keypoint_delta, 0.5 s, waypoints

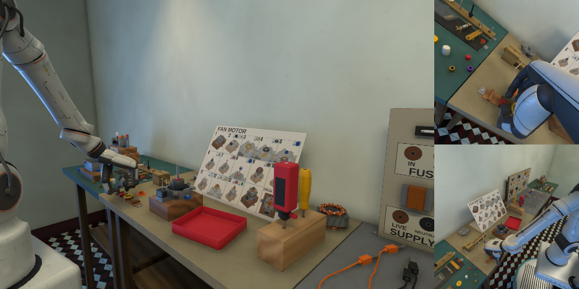R -366 348 938, 2 100 2, 73 -3 68, 6, tips 24 47 155, 25 87 156, 9 62 106, -14 57 94, -30 55 85. Base. Camera 366, 0 17 99, 100 1 0

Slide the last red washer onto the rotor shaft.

R499509501504499504497499498t500502500i500498500m500500500r500500500l500500499 B500500500
